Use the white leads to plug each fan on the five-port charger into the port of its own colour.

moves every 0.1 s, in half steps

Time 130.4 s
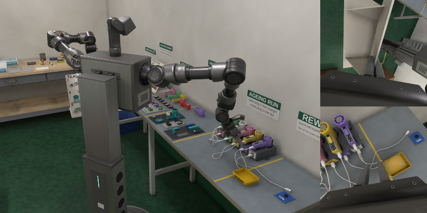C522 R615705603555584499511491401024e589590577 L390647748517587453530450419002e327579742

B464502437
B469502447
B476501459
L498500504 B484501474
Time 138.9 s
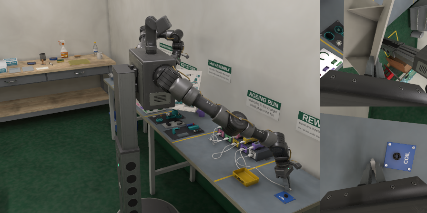C522 R669744557525594476432500427012e592653567 L527648771481586453468450420002e478579806

hold
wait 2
R498478500500498500500
R496452503500496498500
R492428512497490492500e475492427
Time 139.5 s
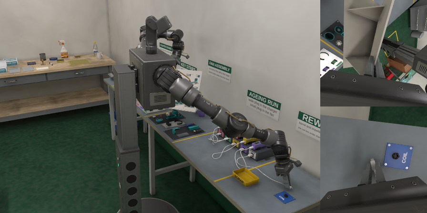C522 R669739558526594477433500426012e591653561 L527648771481586453468450420002e478579806

R484416523494482489500e472488424
R474406535492474487500e469486426
R468398550491466485500e470486436
R458408571490458488500e478490455
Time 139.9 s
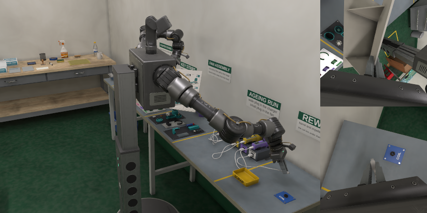C522 R664719565540589478448502415012e584651546 L527647771481587454468450420002e478579806

R443436591488452492500e486498480
R438466607489452498500e501504504
R435484615490452502500e517492515
R436494619492454501500e532474523
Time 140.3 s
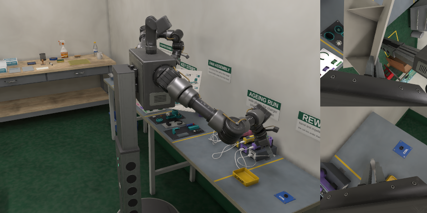C522 R651710587550586487481496402012e584650544 L527648771481587454468450420002e478579806

R434498621496458503500e540466531
R433500624496460503500e547464546
R434500621496460503500e551460558
R435500623498462502500e553456572
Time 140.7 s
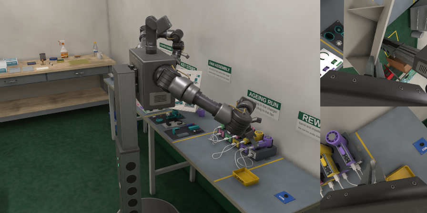C522 R636710613551586499511492401012e593643554 L527648771481587454468450420002e478579806

R437502625500466502500e552456586
R441502626502470502500e549452603
R447502623503476504500e542458608
R450500627505482505500e528482609
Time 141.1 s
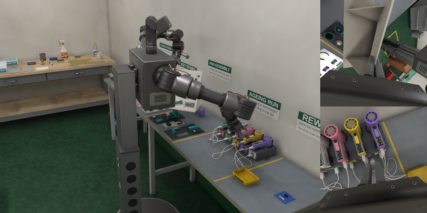C522 R624710640549586511533493406012e604633575 L527648771481587454468450420002e478579806

R454502628509488504500e510508604
R456506628509490506500e500518600
R458510627509490506500e491520599
R465528610502492512500e486522592
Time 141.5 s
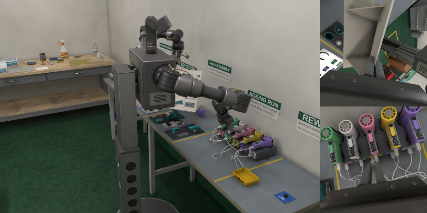C522 R614712668544588520541501409012e604636598 L527648771481587454468450420002e478579806

R473556578491494520500e480528581
R489562551489498520500e477530563
R503550530492500514500e481528540
R508528513497500507500
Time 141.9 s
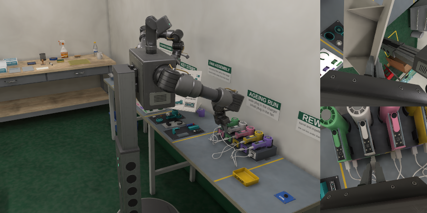C522 R611723681532594515543500410012e599642612 L527648771481586453468450420002e478579806

R505510503
hold
hold
hold
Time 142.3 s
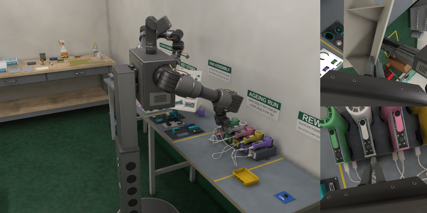C522 R612725682531594515543500410012e599643613 L527648771481587454468450420002e478579806

R502498500
R502496500500498500500
R504496499
R506498501
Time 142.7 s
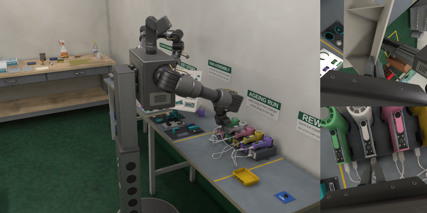C522 R612724682531594515544500410012e599642613 L527648771481586453468450420002e478579806

R507500503
R505500503
R505500503
R507498503
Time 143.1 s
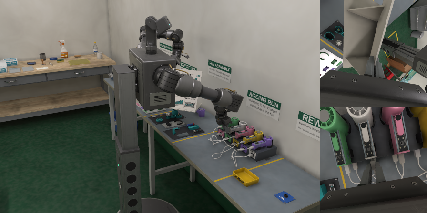C522 R614724683531594515544500410012e599642613 L527648771481586453468450420002e478579806

R509498503
R513500504
R515500505
R520500509
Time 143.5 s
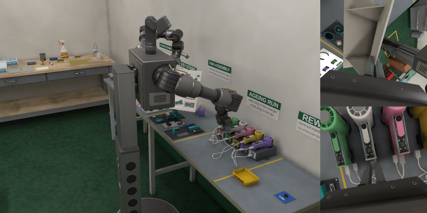C522 R614724683529594515544500410012e599642614 L527647770481587454468450420002e478579806

R524500510
R526500510
R526500508501502496500
R519500507
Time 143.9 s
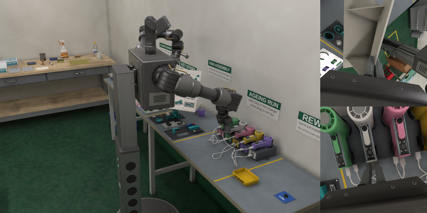C522 R615724683528595514544500410012e599641615 L526647770481587454468450420002e478579806

hold
hold
R511500502
R504500499
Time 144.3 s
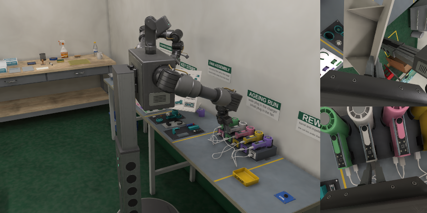C522 R615724683529594514544500410012e599641615 L527647770481587454468450420002e478579806

R497500496
R493500495
R493500495
hold
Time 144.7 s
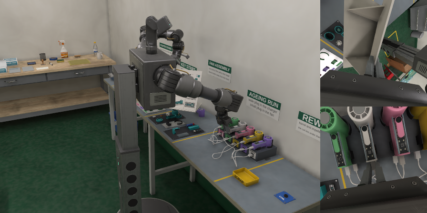C522 R614724683531594515544500410012e599642614 L527648771481586453468450420002e478579806

hold
hold
hold
hold
R498498498500500500513
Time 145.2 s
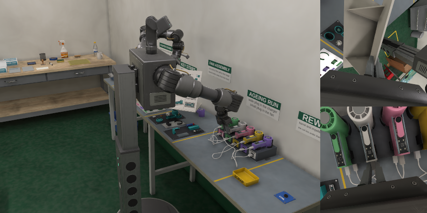C522 R614724683531594515544500410012e599642614 L527648771481586453468450420002e478579806

hold
hold
hold
R495490495
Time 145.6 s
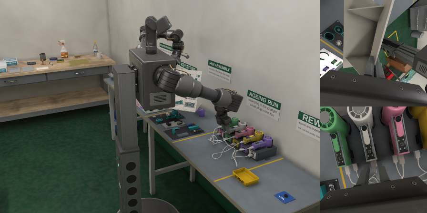C522 R614724683531594515544500410025e599642614 L527648771481587454468450420002e478579806

R487472486
R485464460498500498500
R492470420495502495500e523464449
R500480388493502493500e530446432
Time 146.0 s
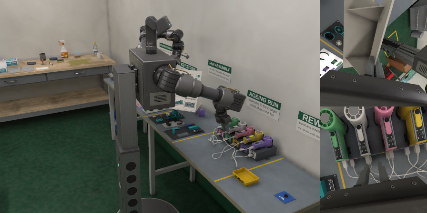C522 R612718674533594513543498410025e602638607 L527648771481586453468450420002e478579806

R504484375491502494500e527444426
R503486371491502494500e521444425
R503486371490502492500e517444424
R501486372490502492500e511444427
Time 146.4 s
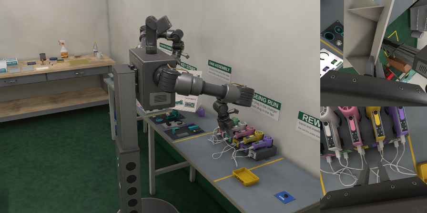C522 R613715647539592507542490410025e607626590 L527648771481586453468450420002e478579807

R502486374489504494500e504460422
R502484374491504494500e494476410
R502486374491502494500e487482403
R504484373490502492500e480482400
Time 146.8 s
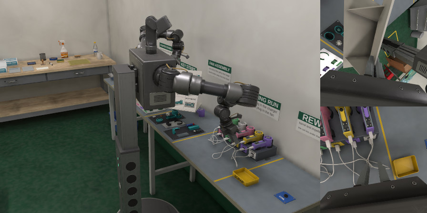C522 R613711620544590500539481410025e606619571 L527648771481586453468450420002e478579806

R504484375490502492500e471484395
R502484376490502492500
R502484374490502492500
R503484378490502492500
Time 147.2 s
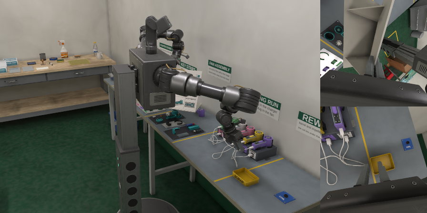C522 R614708593549587494537473411025e597616546 L527648771481586453468450420002e478579806

R503486380491502494500
R501486394493502493500
R500490419495502495500
R501494451497502496500
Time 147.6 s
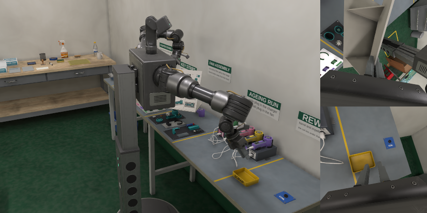C522 R614705570553584488534466412025e580615523 L527647770481587454468450420002e478579806

R502496479498500498500
hold
hold
hold
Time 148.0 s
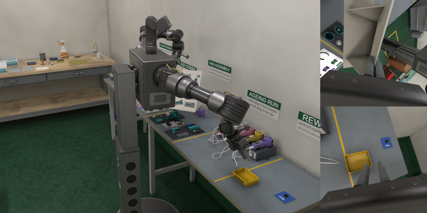C522 R614704568553584487534465413025e577614520 L527648771481586453468450420002e478579806

L507498481500504500500
L515500461500508500500
L526502439498512500500
L535502421498514500500
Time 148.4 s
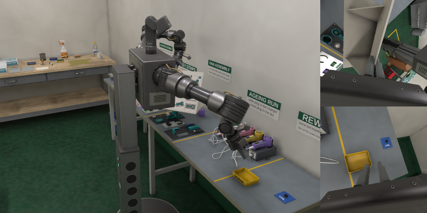C522 R614704568553584487534465413025e577614520 L530648763479587455463450421002e484577806

L542502405498518500500
L546502394498520500500
L545502388498522500500
L545504388498522500500
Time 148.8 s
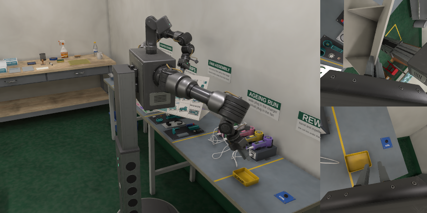C522 R614704568553584487534465413025e577614521 L540649742472587458453450428002e503572800

L547504390498522500500
L547504390498520500500
L548504392498520500500
L547504390500522498500
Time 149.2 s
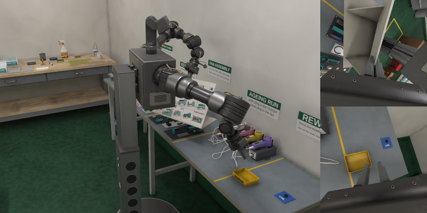C522 R614705568553584487534465413025e577614521 L550651718466586463442449436002e528570787

L548504392500522498500
L548502392498520500500e592494400
L548504392498520500500
L548506392500520498500
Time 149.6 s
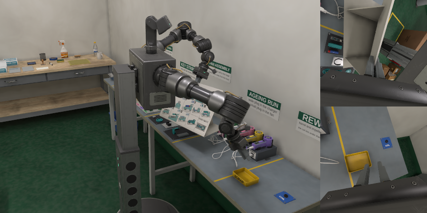C522 R614704568553584487534465413025e577614521 L560652695461587469432450446002e548569765

L544512395500520500500
L544520397498520500500
L539532410498516500500
L533544425498512500500
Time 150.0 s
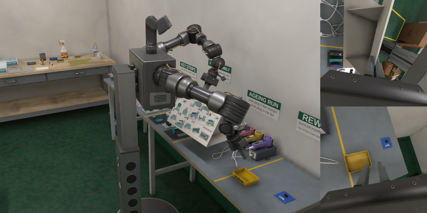C522 R614705568553584487534465412025e577614521 L569657673456586475425450456002e562572740

L529556436500508500500
L527562444500508498500
L521564449
L519564456500504500500
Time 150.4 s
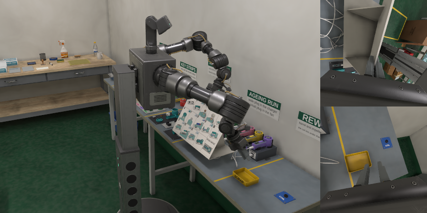C522 R614705568553584487534465413025e577614521 L575670660456587477423450461002e568582723

L513558471500504502500
L507550484
L503544495
L500536502
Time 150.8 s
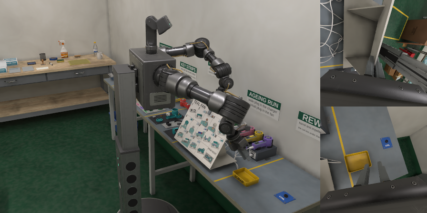C522 R614705568553584488534465412025e577614520 L577682655455587478422450462002e570590716

L498520502
hold
hold
hold
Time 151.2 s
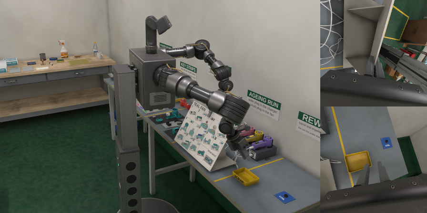C522 R614705568553584488534465413025e577614520 L577685656455587478422450462002e570592715

hold
hold
L498498502
hold
hold
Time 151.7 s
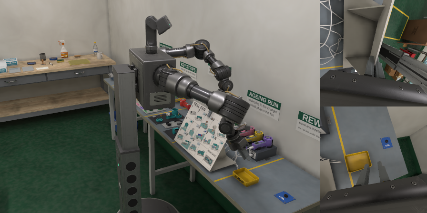C522 R614705568553584488534465413025e577614520 L577684656455587478422450462002e570592716

hold
hold
L498502502
L498506502
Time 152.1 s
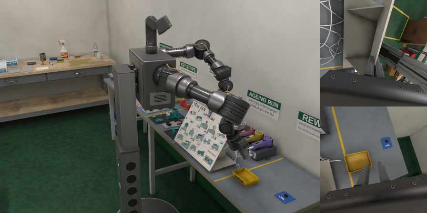C522 R614705568553584488534465413025e577614520 L577685656455587478422450462002e570592716

L500508500
L500506500
L498506500
L498508500
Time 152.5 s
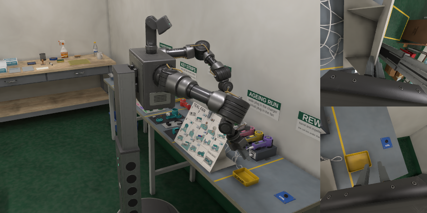C522 R614704568553584488534465413025e577614520 L577686656455587478422450462002e570593715

L500498500
hold
hold
hold
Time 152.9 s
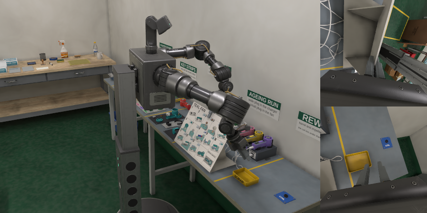C522 R614705568553584488534465413025e577614520 L577686656455586478422450462002e570593715

hold
hold
L498500500500500500540
L500500500500500500540
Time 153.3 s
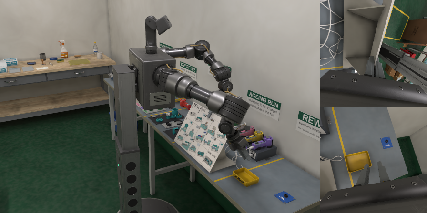C522 R614705568553584488534465413025e577614520 L577686656455587478422450462009e570593715

L500500500500500500540
L500500502500500502529
hold
L498500500
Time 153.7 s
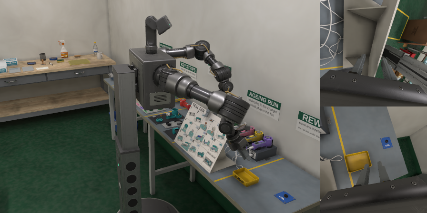C522 R614705568553584488534465413025e577614520 L577686656455586478422450462045e570593715

hold
hold
hold
L511478506
L520456511500500498500
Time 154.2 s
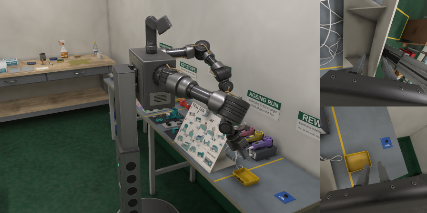C522 R614705568553584488534465413025e577614520 L578685656454586478422450462045e570592715

L520438511501500496500
L507430503505502493500
L469432483507500484500
L429444466512500476500
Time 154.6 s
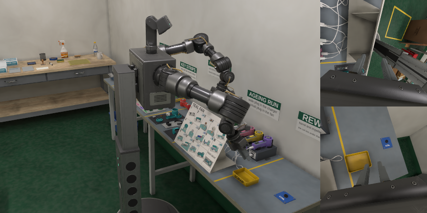C522 R614705568553584487534465413025e577614520 L578671656460590481419456461045e568581717

L412448461513500471500
L416454462512500474500
L436464471509500480500
L460478481506500489500
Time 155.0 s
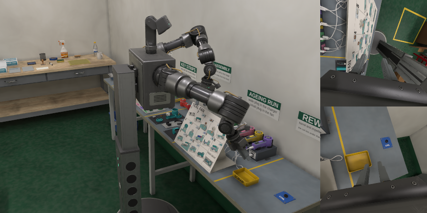C522 R614704568553584488534465412025e577614520 L561661648479597489412476458045e564569714

L482490491503500495500
hold
hold
L498500500
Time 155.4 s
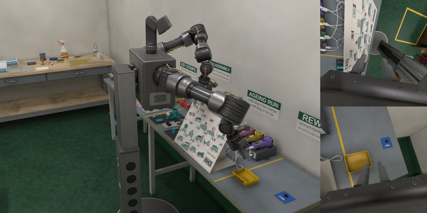C522 R614705568553584488534465413025e577614520 L559660647481598491412479458045e563567712

hold
hold
hold
hold
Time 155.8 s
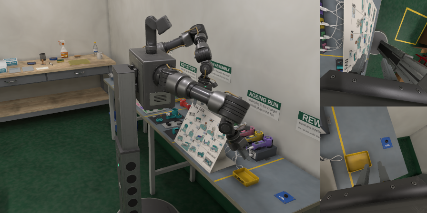C522 R614705568553584488534465413025e577614520 L559660647481598491412479458045e563567712

hold
hold
hold
hold
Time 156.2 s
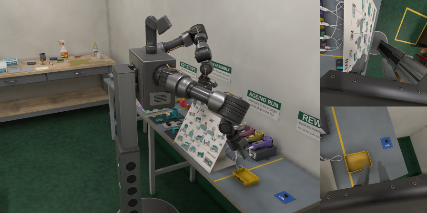C522 R614705568553584488534465413025e577614520 L559660647481598491412479458045e563567712

hold
hold
hold
hold
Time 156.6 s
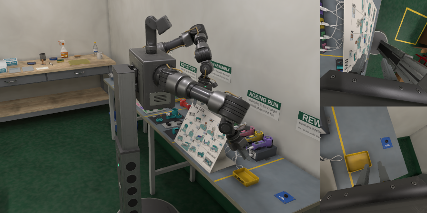C522 R614705568553584488534465413025e577614520 L559660647481598491412479458045e563567712

done
